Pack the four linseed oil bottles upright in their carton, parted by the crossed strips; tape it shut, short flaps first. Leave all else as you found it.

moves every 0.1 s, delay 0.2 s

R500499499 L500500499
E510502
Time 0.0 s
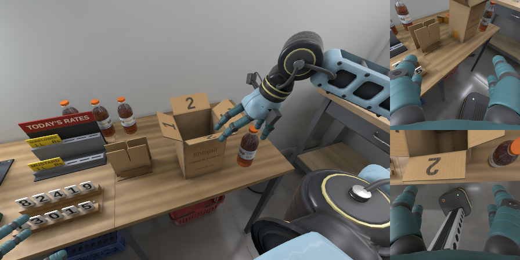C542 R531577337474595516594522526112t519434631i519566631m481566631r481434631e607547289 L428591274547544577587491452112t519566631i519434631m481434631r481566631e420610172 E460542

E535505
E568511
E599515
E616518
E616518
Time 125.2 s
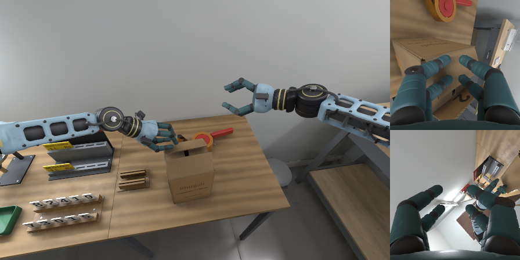C548 R530586365415526546482567428036t519474631i519526631m481526631r481474631e615556274 L479622345568570521567428520011t519514631i519486631m481489629r481514631e391555281 E500548

R526504511489518510500 L497489496m500493503e497495497
R527504510489518510500 L492474500e493490493
R527504509489519511500 L489462501t500501500i500499500m500493502r500501500e491486491
R527504507489519511500 L491456502502502500500m500493502e494484492
R527505506489518511500 L497457503504505501500t500504500i500496500m500491501r500504500
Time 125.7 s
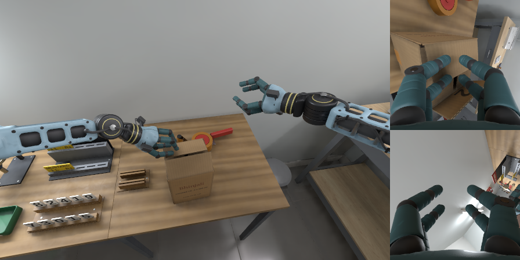C548 R541588371426523563453550427036t519474631i519526631m481526631r481474631e617557269 L478619342568570521567428521012t519514631i519486631m481486631r481514631e388553279 E500548

R528507504490518511500 L506464505508508503500i500497500m500494500
R528508503490518511500 L515471507511511504500t500505500i500495500m500498499r500505500
R529509502490519511500 L523477509513513505500
R529509501490519511500 L527480509514515505500t500505500i500495500m500499499r500505500
R528509500490518511500 L528481509515515506500t500504500i500496500m500498499r500504500
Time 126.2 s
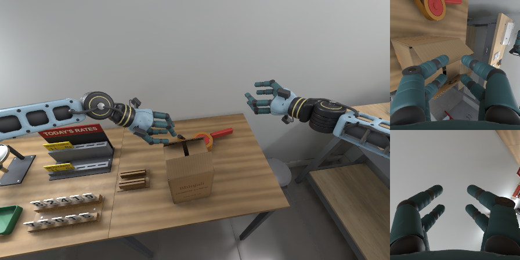C548 R553590374440523576430532436036t519474631i519526631m481526631r481474631e620558266 L478604344568570521570429510020t519518631i519482631m481478632r481518631e388548279 E500548

R527508500490518511500 L528482508516516506500t500505500i500495500m500496500r500505500
R527509499490519510500 L527482508516516506500t500504500i500495500m500496500r500505500
R527510497490519510500 L527482508516516505500t500504500i500495500m500495500r500505500
R526511495491519510500 L527482508515515505500t500504500i500495500m500495500r500505500
R526511493491519511500 L528482508515515505500t500504500i500495500m500495500r500505500
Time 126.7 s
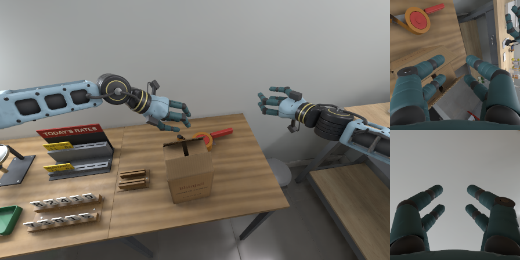C548 R565594375458527587412510454036t519474631i519526631m481526631r481474631e621559261 L490596348567571521574437479033t519525631i519476631m481476632r481524631e396545287 E500548

R525511492491519511500 L528482508515515505500t500505500i500495500m500495500r500505500
R526511491491519510500 L526482508515514505500t500505500i500496500m500496500r500504500
R525511491491520510500 L521485506512512504500
R525512491491520510500 L515489504509509503500e515494507
R524511490492520510500
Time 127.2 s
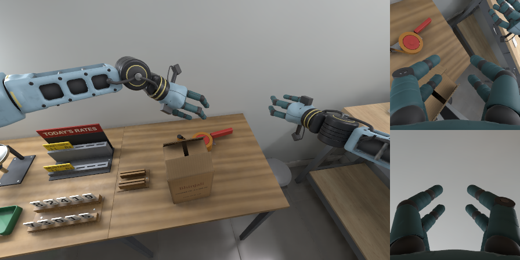C548 R578600373481535592402489483036t519474631i519526631m481526631r481474631e623559256 L503588353566572522570452447048t519532631i519468631m481468631r481532631e407542294 E500548

R524511490492520509500 L502497500503502501500
R522511488492520509500
R521512485491520509500
R521512483492520509500
R521512483492521508500
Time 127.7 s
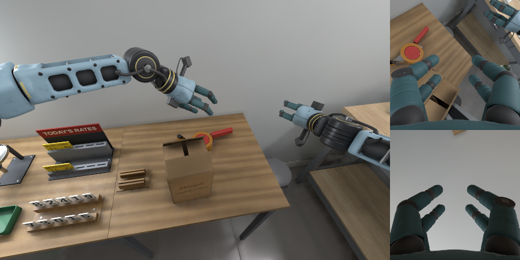C548 R589605369502545589404475514036t519474631i519526631m481526631r481474631e623559254 L506586354565572522568457440049t519533631i519468631m481468631r481532631e409540295 E500548

R520511483492521508500
R520511483492521508500
R520511483492521508500
R519511484492520507500
R516509486494517506500
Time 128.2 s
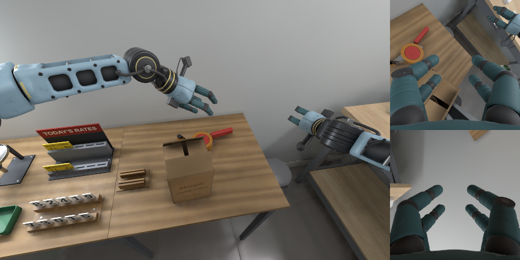C548 R598610362519556581416467542036t519474631i519526631m481526631r481474631e624559253 L506586354565572522568457440049t519533631i519468631m481468631r481532631e409540295 E500548

R511507489495512504500
R506504493497507503500
hold
hold
hold
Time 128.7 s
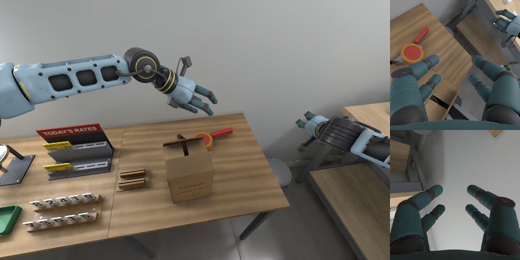C548 R605614357531565570431465563036t519474631i519526631m481526631r481474631e624559253 L506586354565572522568457440049t519533631i519468631m481468631r481532631e409540295 E500548

R499498499
hold
hold
R499499499
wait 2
B501500503
B502501512
L498500499 B505502525
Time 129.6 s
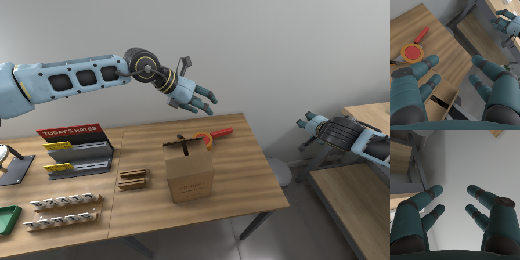C548 R605614357531565570431465563036t519474631i519526631m481526631r481474631e624559253 L506586354565572522568457440049t519533631i519468631m481468631r481532631e409540295 E500548

B508503539
B511503551
B512504560
B514505568
B515506574
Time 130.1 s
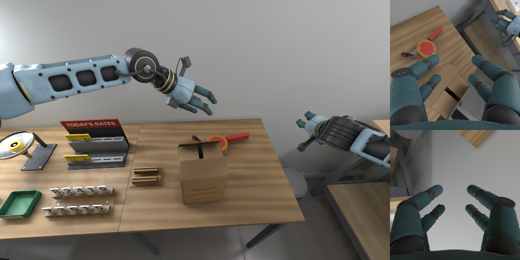C548 R605614357531565570431465563036t519474631i519526631m481526631r481474631e624559250 L505586354565572522568457440049t519533631i519468631m481468631r481532631e410540297 E500548

L498498497 B515506577
B515506577
B515506575
B515506571
B513505565
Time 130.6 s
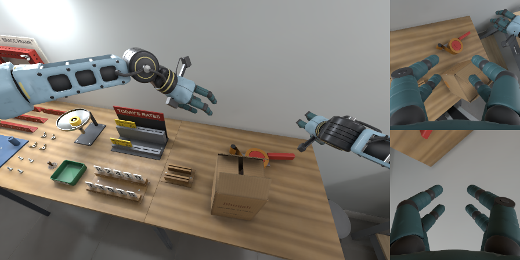C548 R605614357531565570431465563036t519474631i519526631m481526631r481474631e625559249 L505586354566572522568457440049t519533631i519468631m481468631r481532631e411540296 E500548

B511504556
B509503545
B507502532
B504501518
hold
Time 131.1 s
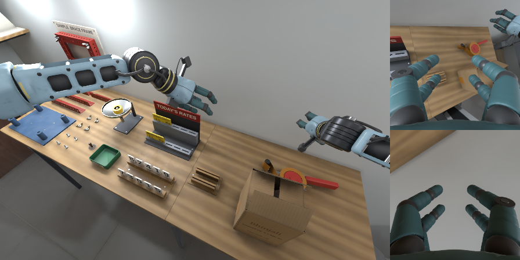C548 R605614357531565569431465563036t519474631i519526631m481526631r481474631e624559253 L506586354566572522568457440049t519533631i519468631m481468631r481532631e409540294 E500548

hold
hold
hold
hold
hold
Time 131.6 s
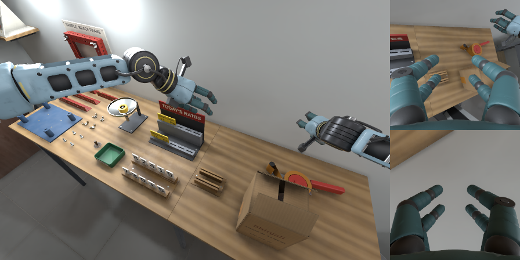C548 R605614357531565570431465563036t519474631i519526631m481526631r481474631e623559253 L505586354565572522568457440049t519533631i519468631m481468631r481532631e408540295 E500548

hold
hold
hold
R502500500499502498500
R506501503497504496500
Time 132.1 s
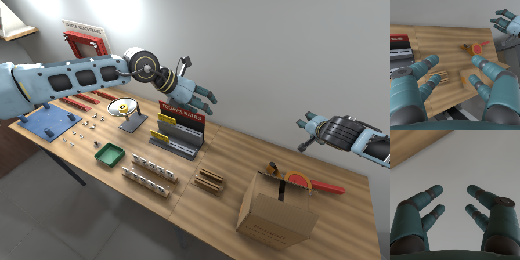C548 R605614357531565570431465563036t519474631i519526631m481526631r481474631e624559253 L505586354565572522568457440049t519533631i519468631m481468631r481532631e409540295 E500548

R512502507494507492500
R518504509491509489500
R520506508488512489500
R520508506487513490500
R518511500486515492500
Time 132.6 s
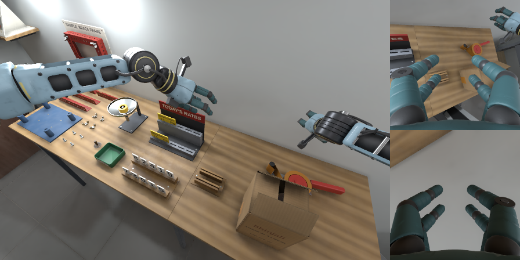C548 R611616360544567560435479573036t519474631i519526631m481526631r481474631e621561260 L505586354565572522568457440049t519533631i519468631m481468631r481532631e409540295 E500548

R516515495486515494500
R514518489486516497500
R513521485487517500500
R511523481488518503500
R509524479489518505500
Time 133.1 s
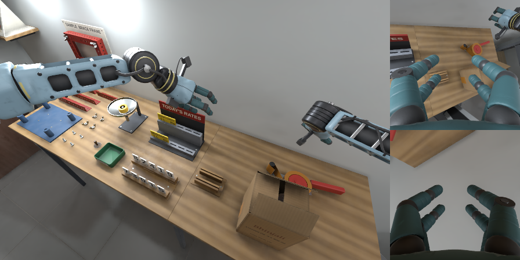C548 R619623357560573533452499588036t519474631i519526631m481526631r481474631e615565270 L505586354565572522568457440049t519533631i519468631m481468631r481532631e409540295 E500548

R508525478491518507500
R509526477493519508500
R510526476496520509500
R511525476498520510500
R512524476500520510500
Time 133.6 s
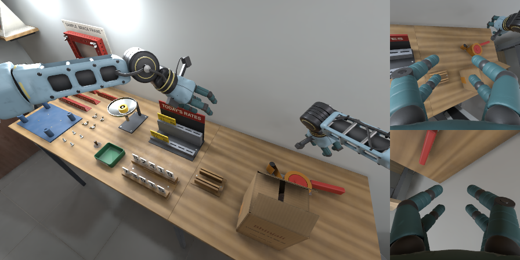C548 R623634348558581507477507597036t519474631i519526631m481526631r481474631e612569272 L505586354565572522568457440049t519533631i519468631m481468631r481532631e409540295 E500548

R513523476501520510500
R514522477503520509500
R515522477504520508500
R516521477505520507500
R517522477505520507500
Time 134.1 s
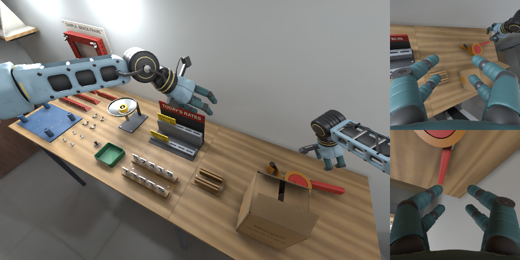C548 R629645338546589494505504600036t519474631i519526631m481526631r481474631e614571269 L505586354565572522568457440049t519533631i519468631m481468631r481532631e408540295 E500548

R515525480504517506500
R511528486503513505500e497507500
R506527491e494508504
R501522496501503501500e493508506
R499513498501501500500e495506504
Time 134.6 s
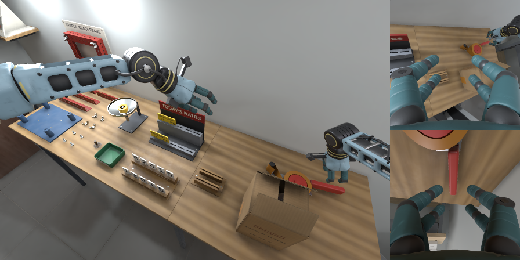C548 R635655331536593489527501596036t519474631i519526631m481526631r481474631e615573266 L505586354565572522568457440049t519533631i519468631m481468631r481532631e408540295 E500548

hold
hold
hold
hold
hold
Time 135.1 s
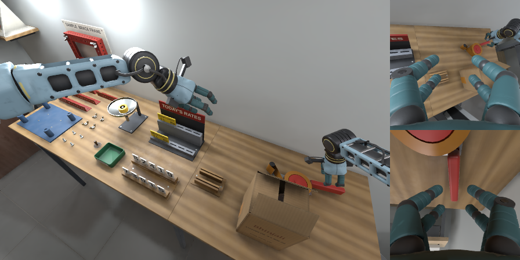C548 R635660331536593489529500596036t519474631i519526631m481526631r481474631e613575267 L505586354565572522568457440049t519533631i519468631m481468631r481532631e408540295 E500548

R498499500
R497499500
hold
hold
hold
R499505499 L503501499502502500500t500504500i500495500m500495500r500505500
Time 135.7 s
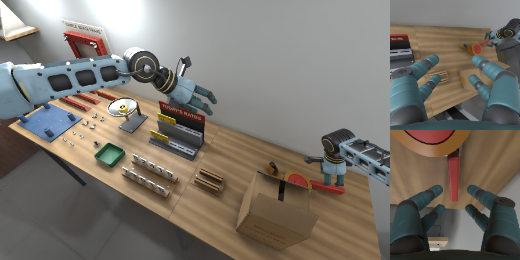C548 R635660331536593489529500596036t519474631i519526631m481526631r481474631e613575267 L505586354565572522568457440049t519533631i519468631m481468631r481532631e408540295 E500548

R499512498 L509504500505504501500t500505500i500494500m500494500r500506500
R498524498 L519508501509509502500t500512500i500487500m500487500r500514500
R498532497t500502499i500498499m500498499r500502499 L528511502512512503500t500505500i500495500m500495500r500505500
R498536498t500501500i500498500m500499500r500501500 L533513503514514504500t500513499i500486499m500486499r500514499
R499532498i500499500m500499500r500501500 L534514503514514504500t500506499i500493499m500493499r500507499
R499524498t500504499i500494499m500494499r500506499 L528511502512512503500t500516500i500483500m500483500r500517500
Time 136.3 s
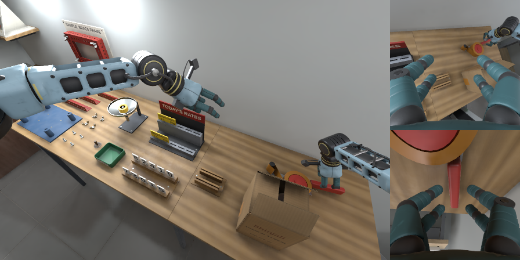C548 R634668331536593489529500596035t519475631i519526631m481525631r481475631e609580270 L512589355566572523562466429068t519543631i519458632m481458632r481542632e415542298 E500548

R498515498t500501500i500499500m500499500r500501500 L520507500509509502500m500487500
R498508498 L510503499506505501500r500509500
R498502498
hold
Rt500505500i500496500m500495500r500505500
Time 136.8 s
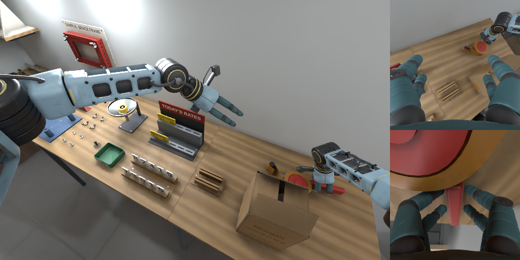C548 R634677330536593489529500596031t519476631i519523631m481523631r481477631e604584272 L522593356566571523552479417104t519560631i519440631m481441631r481559632e422545300 E500548

Rm500495500
Rt500505500i500495500m500495500r500505500
Rt500505500i500496500m500495500r500505500
Rt500505500i500496500m500495500r500505500
Rt500501500i500495500m500499500r500501500
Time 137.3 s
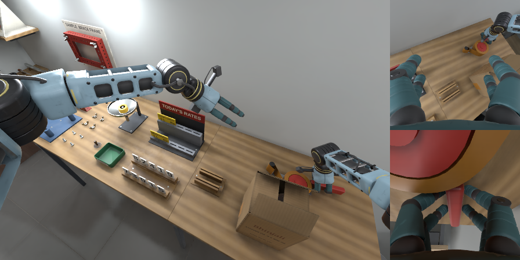C548 R634677331536593489529500596022t519481631i519519631m481519631r481482631e604584272 L523593356566571524552479417105t519560631i519440631m481440631r481560631e422545301 E500548

Rt500512495i500482493m500482492r500518492
Rt500524488i500465480m500465479r500535479
Rt500532480i500456466m500455466r500545465
R498494498
R498487498r500543467
R499474498t499529482m500457467
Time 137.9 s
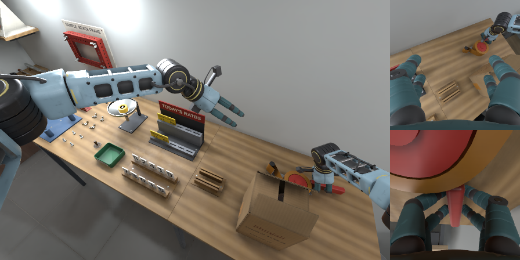C548 R634677331536593489529500596015t519485630i519516631m481516630r481485630e605584272 L522593356566571524552479417105t519560631i519440631m481440631r481560631e422545300 E500548

R499460499500499500500
R500448501500498498500
R502439503501497495500e521472489
R506434508503495490500e518472491
R509433512504493486500e514475493
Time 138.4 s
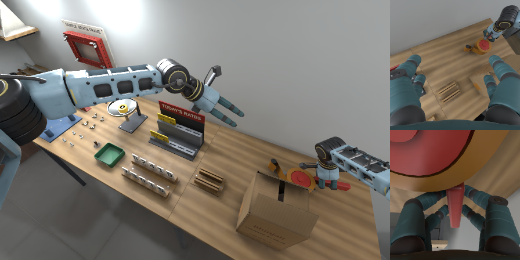C548 R634664331538592490527499596015t518485630i519516631m481516630r481485630e612576267 L522593356566571523552479417105t519560631i519440631m481440631r481560631e422545300 E500548

R512434515505491483500e511479494
R513435516505490482500e508483496
R514435516506490481500e507483496
R514435516506490481500
R513436515506490481500
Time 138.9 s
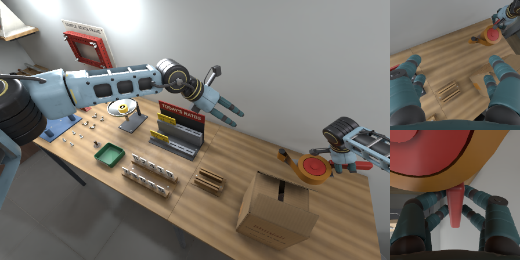C548 R639640336556583500516489598015t518485630i519516631m481516630r481485630e617568264 L522593356566571523552479417105t519560631i519440631m481440631r481560631e422545300 E500548

R512439515505491481500
R510449512504492485500
R507462509503494489500
R503478504502497494500
R501489501
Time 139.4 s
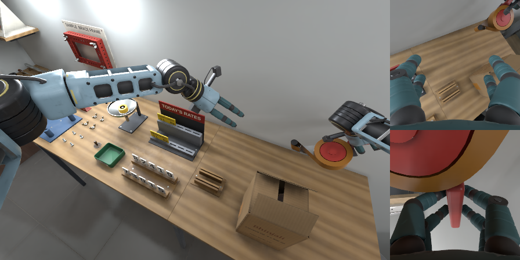C548 R645614344576563515498479598015t518485630i519516631m481516630r481485630e620562262 L522593356566571524552479417105t519560631i519440631m481440631r481560631e422545301 E500548

hold
hold
hold
hold
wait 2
R498498498
